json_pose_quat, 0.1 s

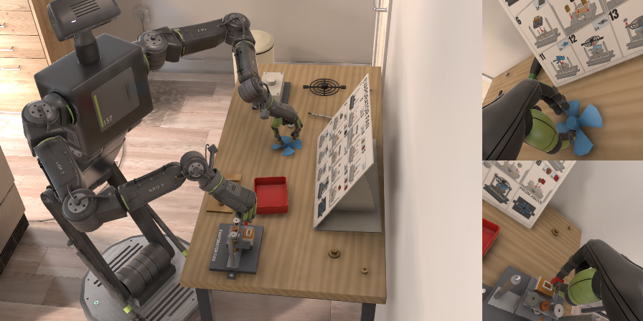R 597 -44 985, 8 2 -100, 90 42 8, 0, tips 15 38 124, 16 56 126, 7 45 63, -10 43 56, -22 42 51. L 436 388 907, 0 0 -100, -67 -75 0, 34, tips 15 -22 125, 24 -72 126, 6 -71 125, -10 -40 66, -21 -39 59. Base. Camera 1350 -926 2193, -49 58 -65, 80 60 -7
{"right": {"position": [0.597, -0.044, 0.985], "rotation": [0.025, 0.538, 0.842, 0.030], "gripper": 0.000, "thumb": [0.015, 0.038, 0.124], "index": [0.016, 0.056, 0.126], "middle": [0.007, 0.045, 0.063], "ring": [-0.010, 0.043, 0.056], "little": [-0.022, 0.042, 0.051]}, "left": {"position": [0.436, 0.388, 0.907], "rotation": [0.001, -0.935, 0.356, -0.001], "gripper": 0.034, "thumb": [0.015, -0.022, 0.125], "index": [0.024, -0.072, 0.126], "middle": [0.006, -0.071, 0.125], "ring": [-0.010, -0.040, 0.066], "little": [-0.021, -0.039, 0.059]}, "base": [0.000, 0.000, 0.000]}

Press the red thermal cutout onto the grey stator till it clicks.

{"right": {"position": [0.603, -0.043, 0.966], "rotation": [0.030, 0.556, 0.830, 0.030], "thumb": [0.017, 0.051, 0.119], "index": [0.019, 0.041, 0.120], "little": [-0.021, 0.041, 0.052]}, "left": {"position": [0.436, 0.389, 0.907], "rotation": [0.001, -0.934, 0.356, -0.001]}, "base": [0.000, 0.000, -0.001]}
